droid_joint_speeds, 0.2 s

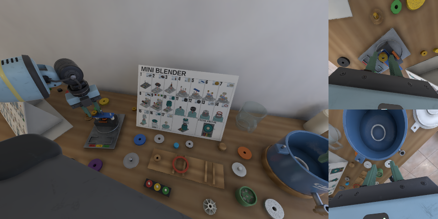R joints 124 65 -90 112 -86 93 77, 463 -336 215, 0 1 -100, -50 -87 -1, 38. L joints 114 82 -97 107 -94 80 -98, 430 472 110, 0 0 -100, 83 -56 0, 32. Torso joints 392. Base. Head 22 48. Camera 193 30 554, 62 25 -74, 37 -93 0

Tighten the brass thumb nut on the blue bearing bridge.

[-0.01, 0.00, 0.00, 0.00, 0.00, -0.01, 0.00, 0.66, 0.26, -0.01, -0.29, -0.01, 0.03, -0.04, 1.95, 0.71, 0.002, 0.000, 0.000, 0.00, 0.00, 0.00]
